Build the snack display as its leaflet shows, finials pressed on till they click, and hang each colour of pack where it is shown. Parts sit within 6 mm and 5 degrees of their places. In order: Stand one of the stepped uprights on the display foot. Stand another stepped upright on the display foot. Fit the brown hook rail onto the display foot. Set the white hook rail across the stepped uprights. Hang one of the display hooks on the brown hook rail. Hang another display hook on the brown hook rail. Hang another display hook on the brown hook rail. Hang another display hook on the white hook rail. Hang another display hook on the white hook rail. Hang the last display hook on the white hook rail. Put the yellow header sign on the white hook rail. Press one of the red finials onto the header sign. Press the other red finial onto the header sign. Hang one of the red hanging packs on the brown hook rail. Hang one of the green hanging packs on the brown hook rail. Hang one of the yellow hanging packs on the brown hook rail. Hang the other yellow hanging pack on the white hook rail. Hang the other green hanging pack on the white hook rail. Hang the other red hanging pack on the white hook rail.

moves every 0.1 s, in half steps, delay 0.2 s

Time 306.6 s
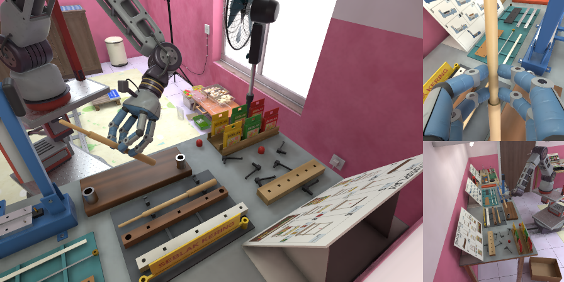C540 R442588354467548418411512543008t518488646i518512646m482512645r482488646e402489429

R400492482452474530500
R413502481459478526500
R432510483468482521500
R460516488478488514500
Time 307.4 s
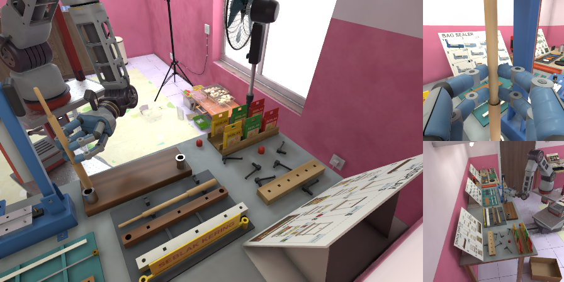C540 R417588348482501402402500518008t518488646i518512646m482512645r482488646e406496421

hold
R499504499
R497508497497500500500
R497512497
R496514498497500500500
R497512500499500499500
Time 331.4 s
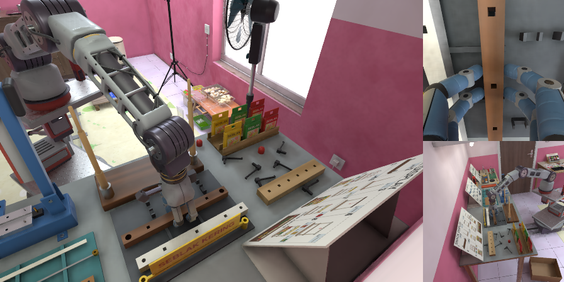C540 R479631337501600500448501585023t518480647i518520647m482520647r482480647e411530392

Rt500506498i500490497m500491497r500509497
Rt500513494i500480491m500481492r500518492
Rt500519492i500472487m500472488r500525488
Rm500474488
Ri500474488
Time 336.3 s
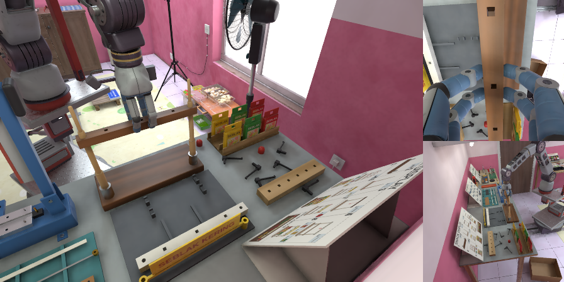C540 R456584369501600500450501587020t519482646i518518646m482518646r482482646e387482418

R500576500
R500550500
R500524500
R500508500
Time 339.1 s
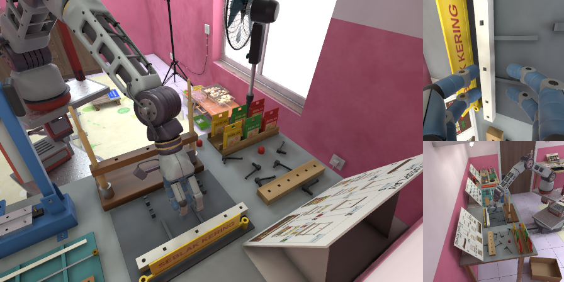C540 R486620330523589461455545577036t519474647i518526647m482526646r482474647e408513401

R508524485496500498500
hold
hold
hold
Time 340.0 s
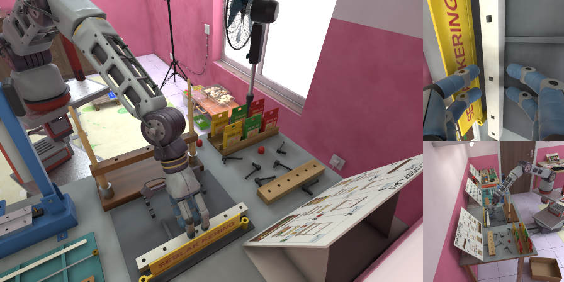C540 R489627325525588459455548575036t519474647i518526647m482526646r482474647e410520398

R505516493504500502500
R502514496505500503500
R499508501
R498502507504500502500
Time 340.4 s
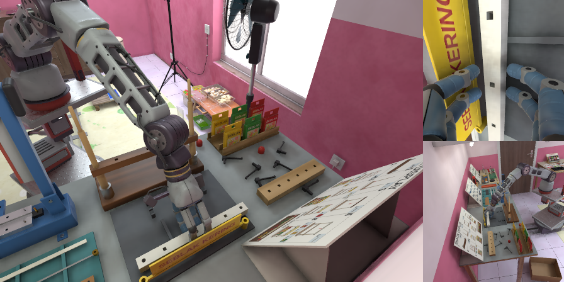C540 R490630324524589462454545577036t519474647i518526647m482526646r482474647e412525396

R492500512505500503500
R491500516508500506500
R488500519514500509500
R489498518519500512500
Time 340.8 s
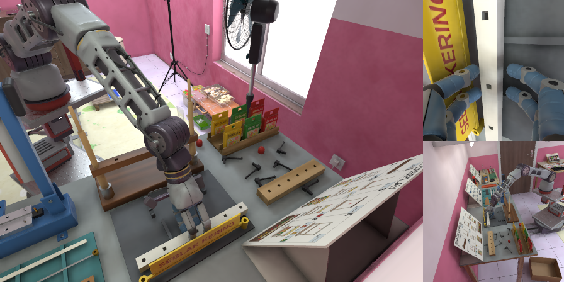C540 R489631325522591465453542578036t519474647i518526647m482526646r482474647e411524396

R491500511522500513500
R497500505522500513500
R503500500520500514500
R509498495520500514500
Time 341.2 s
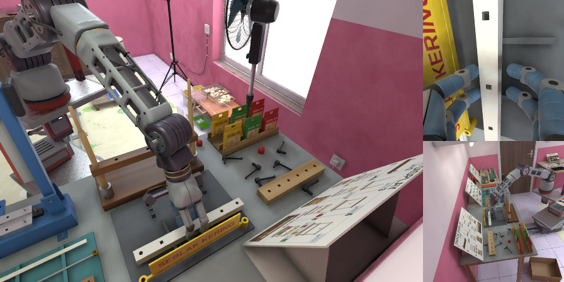C540 R487631328515596477451528582036t519474647i518526647m482526646r482474647e412528394

R507500496514500509500
R503502497
hold
hold
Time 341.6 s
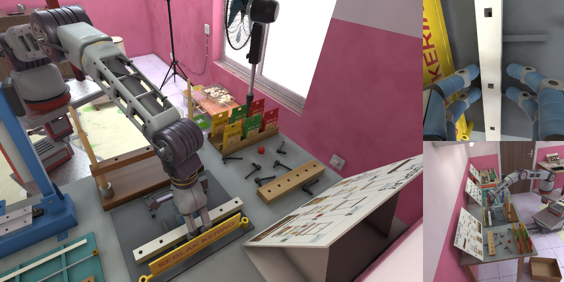C540 R488631328507599488449514585036t519474647i518526647m482526646r482474647e414537391

hold
R500500497t500501500i500497500m500498500r500502500
R502500496501502499500t500505499i500491498m500492498r500508498
R502500496t500503500i500497500m500497500r500503500
Rt500504500i500496500m500496500r500504500
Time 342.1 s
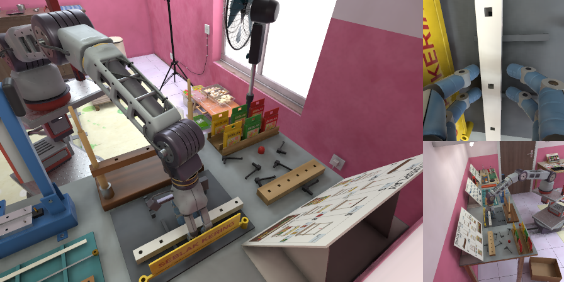C540 R488631328508599488449514585034t519474646i518525647m482525646r482475647e414538391

Rt500504501i500496501m500497501r500503501
Rt500504500r500504500
Rt500505500i500499500m500496500r500505500
Rt500505498i500493497m500494498r500506498
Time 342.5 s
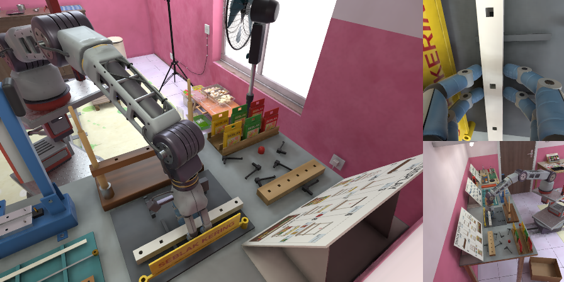C540 R488631328508599489450514585024t519479647i518520647m482520646r482480647e414538391

Rt500511496i500482493m500484494r500516494
Rt500517493i500473488m500475489r500525489
Rt500518492i500473487m500474488r500525488
Ri500474488r500525489
Rm500475489
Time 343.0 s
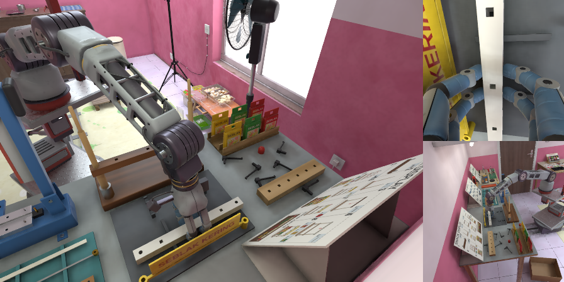C540 R488631328508599489450514585020t519482646i518518646m482518646r482482646e414538391

Rt500517493r500524489
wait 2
R499482501
R495462507
R488432511
R482416516
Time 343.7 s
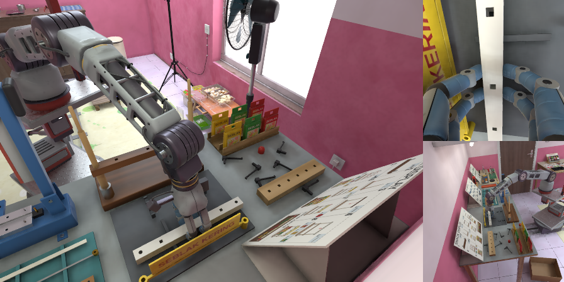C540 R488629328508599488450514585020t519482646i518518646m482518646r482482646e413535391

R475394523
R469384528
R467376532
R467376535
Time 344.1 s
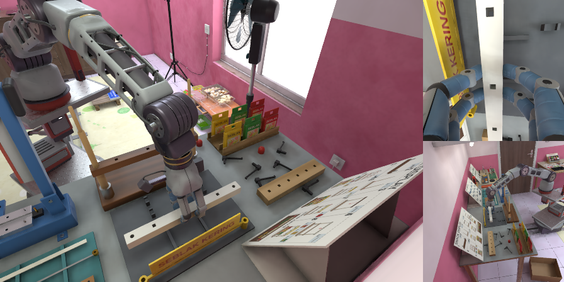C540 R484612332508599488450514585020t519482646i518518646m482518646r482482646e408518396

R467376541
R463378546
R460382552
R459384556
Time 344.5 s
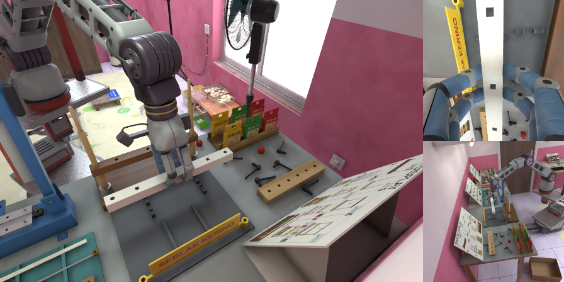C540 R477587339509599488450515585020t519482646i518518646m482518646r482482646e399499404

R456386558
R454392563501502501500
R449404567
R448422571
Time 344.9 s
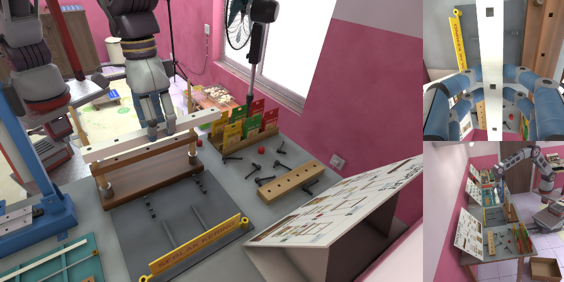C540 R468564351508599488450515585020t519482646i518518646m482518646r482482646e387483415

R452450567
R460476557
R471502539
R482514524
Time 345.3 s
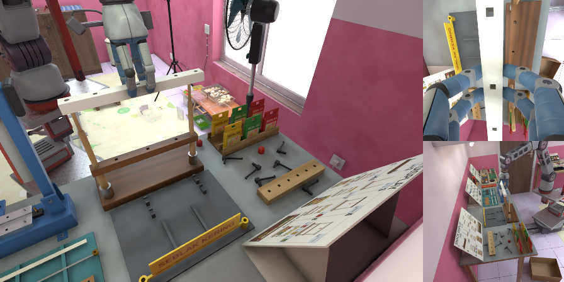C540 R459550364508599488450514586020t519482646i518518646m482518646r482482646e376473426

R492514512
R498506504
hold
hold
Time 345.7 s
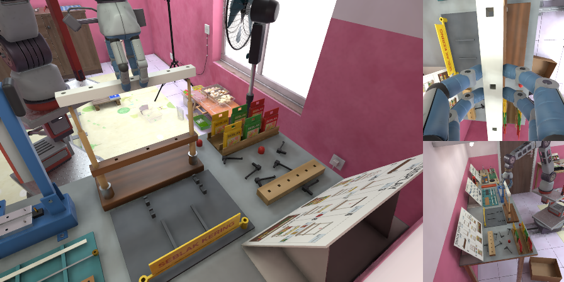C540 R455552369508599489450514586020t519482646i518518646m482518646r482482646e374472428

R500502500501500501500
R501508499503500503500
R501512499504500502500
R501514499504500502500
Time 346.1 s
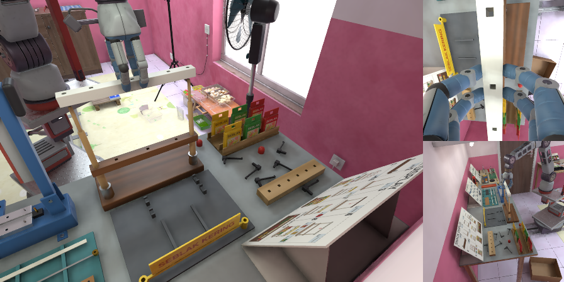C540 R455553369507599489450513586020t519482646i518518646m482518646r482482646e375472428

R500512500
R500512500
hold
hold
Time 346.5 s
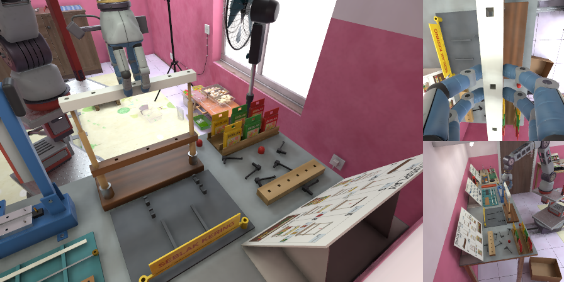C540 R456556369506599491450511586020t519482646i518518646m482518646r482482646e376473427

hold
R500520500
R500542500
R500560500
R500560500
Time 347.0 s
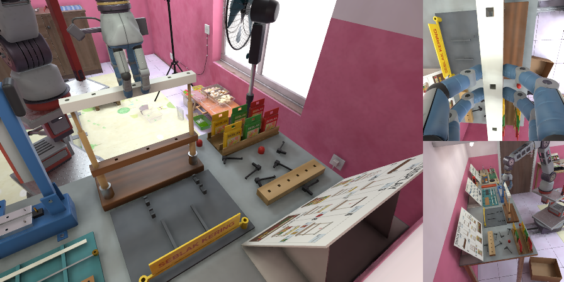C540 R456558369506599491450511586020t519482646i518518646m482518646r482482646e377473426

R499550501
R499534501
R499514501
hold
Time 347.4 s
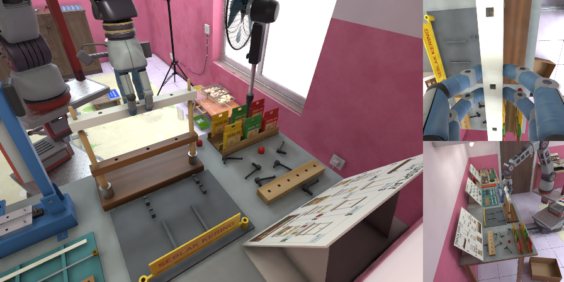C540 R455569369506599491450510586020t519482646i518518646m482518646r482482646e379475425

R500500500500502500500
hold
hold
hold
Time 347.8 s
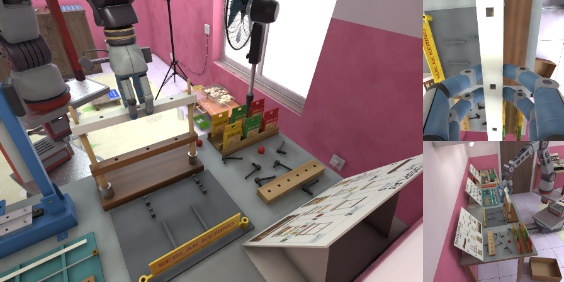C540 R455570369506599491451511586020t519482646i518518646m482518646r482482646e379475424

Rt500509497i500486495m500487495r500512496
R500498500t500499500i500499500m500499500r500501500
Ri500501500m500501500r500499500
R500496500
Rt500500499i500500499m500500499
R500494500t500499500i500501500m500501500r500499500
R500478500t500495500i500505500m500504500r500495500
R500458500t500494500i500506500m500506500r500494500
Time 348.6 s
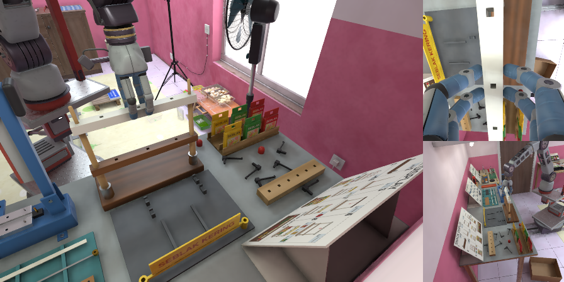C540 R455570369506599491451511586025t519480646i518520646m482521646r482480646e379475425

R501440499t500496500m500504500
R501434499t500502500i500497500m500498500r500502500
R500430500t500507500i500492500m500493500r500507500
R500436500t500510500i500489500m500490500r500510500
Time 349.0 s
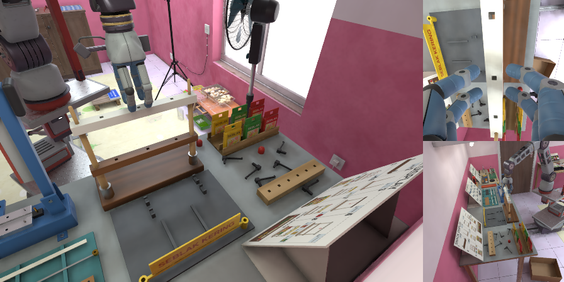C540 R456561369506599491451511586035t519474646i518526646m482525646r482475646e376473426

R500460500t500502499i500497499m500497499r500503499
Rt500507498i500488496m500488496r500511496
R500500500t500501500i500498500m500499500r500501500
Rt500502501i500499501m500498501r500502501
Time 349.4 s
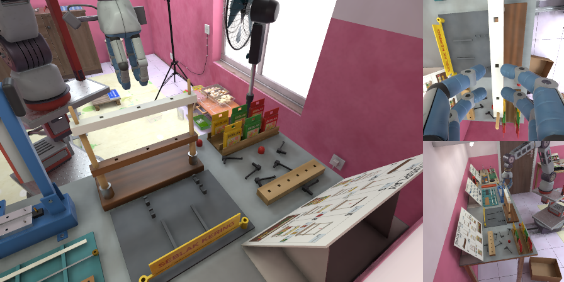C540 R455550369506599491451511586019t519482646i518517646m482518646r482482646e375472427

Rt500499501i500501501m500501501r500499501
Rt500499501i500501501m500502501r500498501
Rt500501500i500499500m500500501r500500501 B505497503
Rt500507497i500490496m500490496r500510496 B515493508
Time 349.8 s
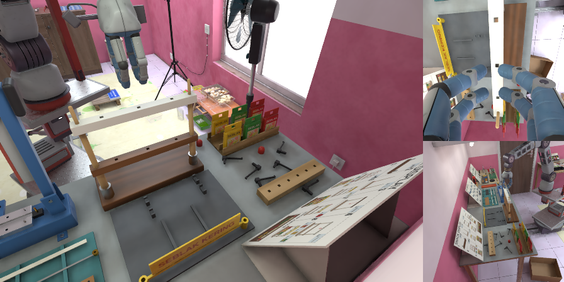C540 R455550369506599491451511586014t519484646i518514646m482515646r482485646e375472427

Rt500501500i500501500m500500501r500500501 B527487514
Rt500501500i500498500m500498500r500502500 B538481521
Rt500498502i500505502m500504502r500496502 B547475526
Rt500499501 B555471530
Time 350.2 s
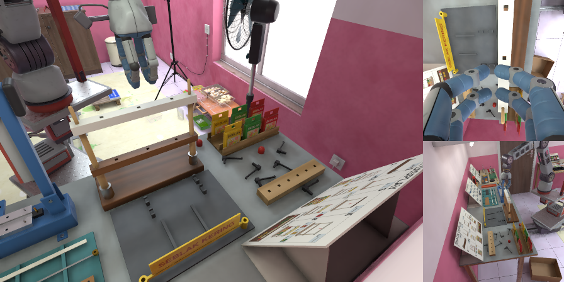C540 R465550366507599491448511585009t519486646i518511645m482512646r482488646e383472422

Ri500503501 B559467532
B560464534
B558463534
Rm500501500 B555464533
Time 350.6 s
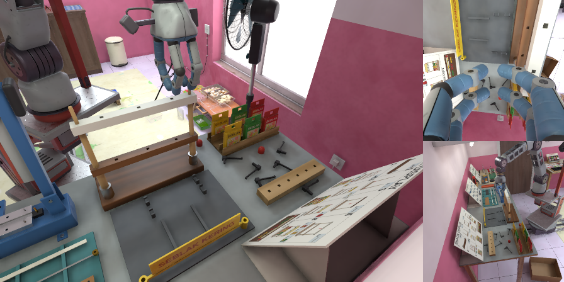C540 R488551361507599492441511580012t519486647i518514646m482514646r482486646e401472409

B549466530
B542470525
B533476520
B522483514
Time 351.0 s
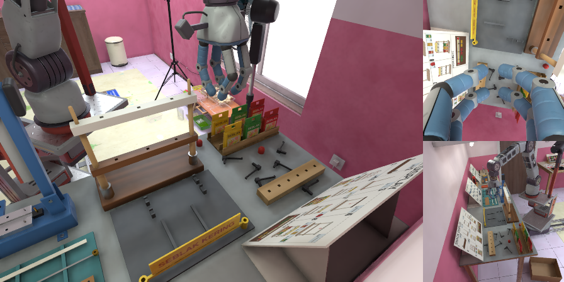C540 R509551357508599493434511574012t519486647i518514647m482514646r482486646e418472397

B511490508
hold
hold
R501502502 B500500500
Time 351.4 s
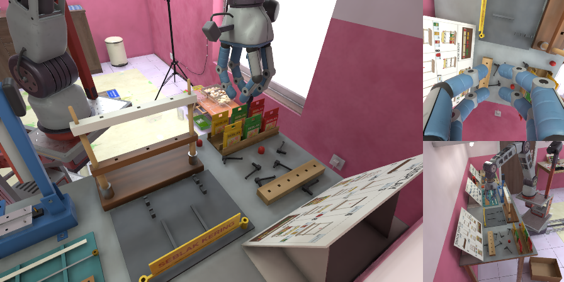C540 R515551356508599493432511573012t519486647i518514647m482514646r482486646e424472393

R505516504502500499500
R508532511
R514550517504500498500
R517558523505500497500
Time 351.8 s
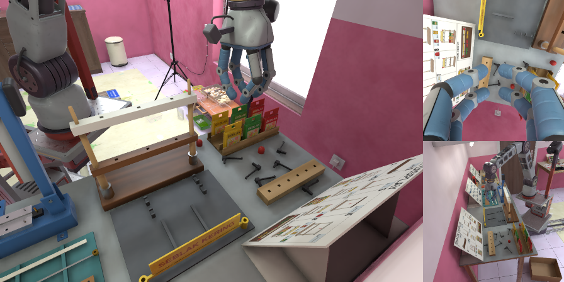C540 R516554357508599494432510573012t519486647i518514647m482514646r482486646e424473393

R519566524506500499500
R518568525506502499500
R519570524505502497500
R518570525507500496500
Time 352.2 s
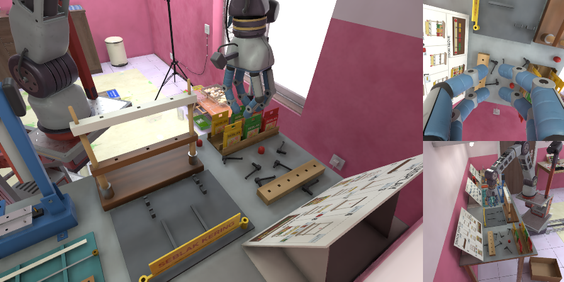C540 R520566361509600497432508573012t519486647i518514647m482515646r482486646e429476393

R520570525507500496500
R520570525505500497500
R520570525505500497500
R518570525505500497500
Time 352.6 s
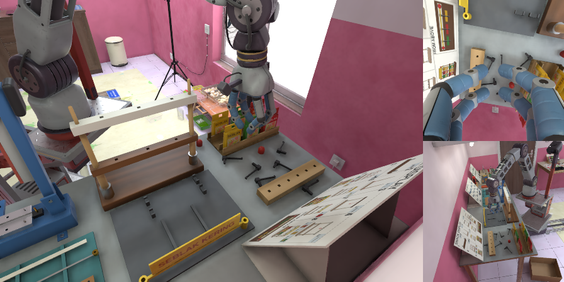C540 R524580366511599501433507574012t519486647i518514647m482515646r482486646e435479392

R519568524507502496500
R520570525505502497500
R520572525505500497500
R519570526505500497500
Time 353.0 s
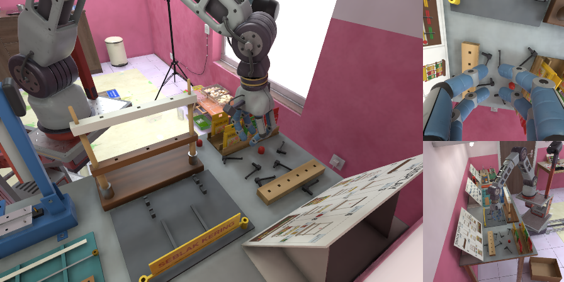C540 R528594371513599505434505575012t519486647i518514647m482515646r482486646e442485392

R518570525507500496500
R518570525507502496500
R519570524505502497500
R520568525505500497500
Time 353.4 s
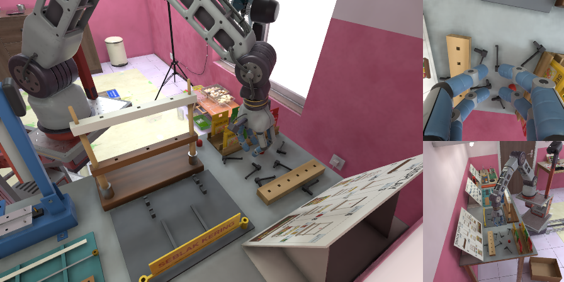C540 R532609376515598509434503575012t519486647i518514647m482515646r482486646e450491391

R519566524505500497500
R517564523505500497500
R515556519505502497500
R513544516
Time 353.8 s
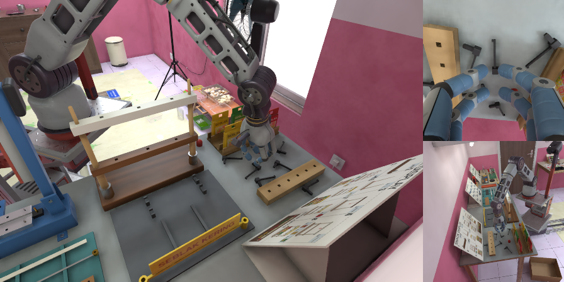C540 R536622381516598513434501575012t519486647i518514647m482515646r482486646e457499391

R506524508504500498500
hold
R500500500
hold
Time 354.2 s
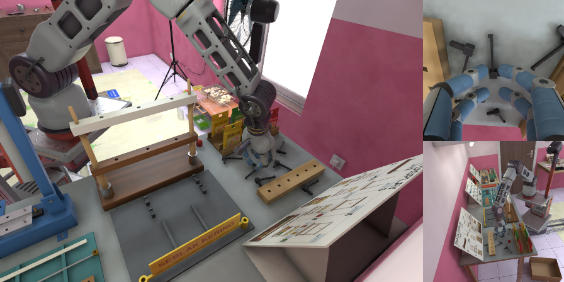C540 R538628383517597515434500575012t519486647i518514647m482515646r482486646e460503391

hold
R503508501
R504516503
R505524504
R506524503
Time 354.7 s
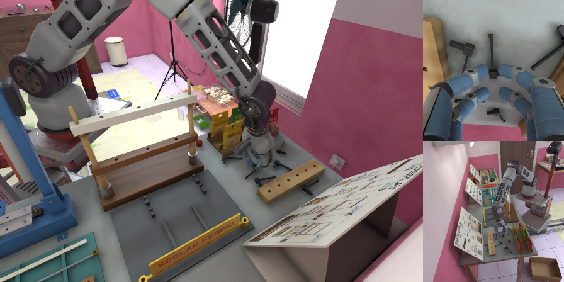C540 R538629384517597515434500575012t519486647i518514647m482515646r482486646e461504391

R506526503
R505522504
R502512504
hold
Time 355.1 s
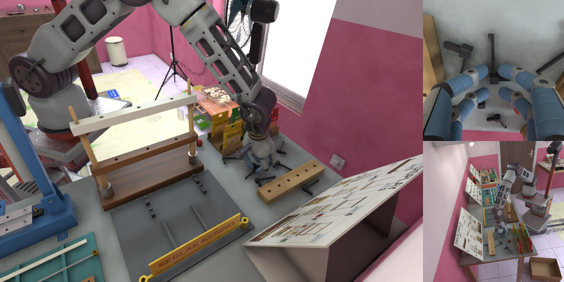C540 R539634384517597515434500575012t519486647i518514647m482515646r482486646e463507391

hold
Rt500503500i500497500m500497500r500503500
Rt500505500i500496500m500496500r500504500
Ri500495500m500496500r500504500
Rt500505500i500495500m500495500r500505500
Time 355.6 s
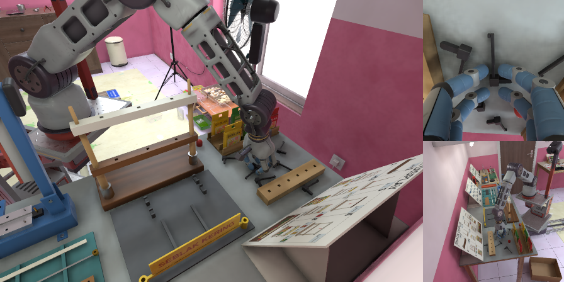C540 R539634385517597515434500575008t519488646i518512646m482513646r482488646e463507391

Rt500505500i500496500m500495500r500505500
Ri500495500m500495500r500505500
Rt500501500i500499500m500498500r500502500
Rt500504498i500494497m500496498r500504498
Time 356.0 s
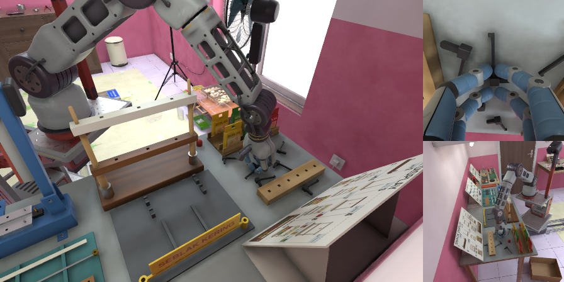C540 R539634385517597515434500575001t519492647i518509647m482507647r482493647e463507391

Rt500506497i500491496m500493496r500507496
hold
Rt500506498i500491497m500492497r500507497
Rm500493497r500507497
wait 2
R497492499500502500500
R496478497500504500500
R499466494502512499500i500493497m500494498r500506498
R501466490502522499500t500504498i500495498m500496499r500504499
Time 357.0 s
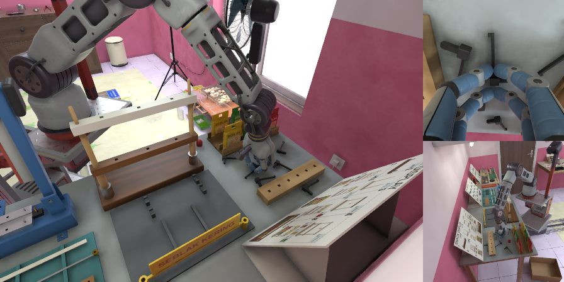C540 R539633384517597514435500576000t519493647i518508647m482506646r482494646e462506391

R507472487500536500500
R514476483499546498500
R521482480499554498500
R522486477499558498500
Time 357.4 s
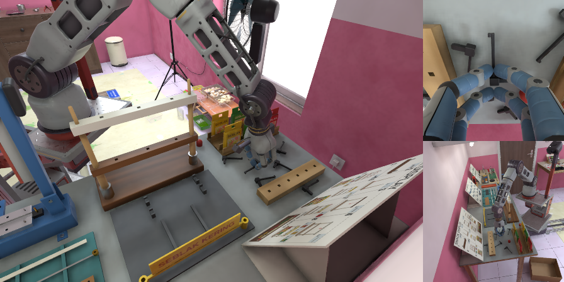C540 R540627382521597511454500589000t519492647i518509647m482507646r482494646e460502391

R524488473499560498500
R523488472499562498500
R525490471499562498500
R524490473499562498500
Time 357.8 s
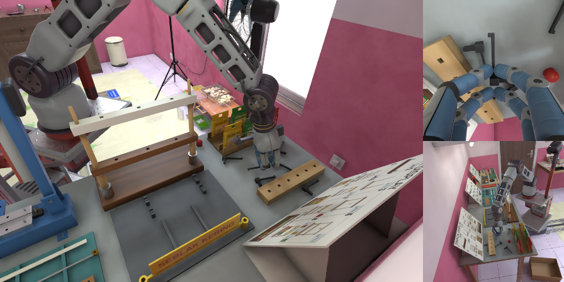C540 R545624376524597501493501600000t519492647i518509647m482507646r482494646e460502392

R523494472499562498500
R523494472499562498500
R524496473498562496500
R523496476498562496500
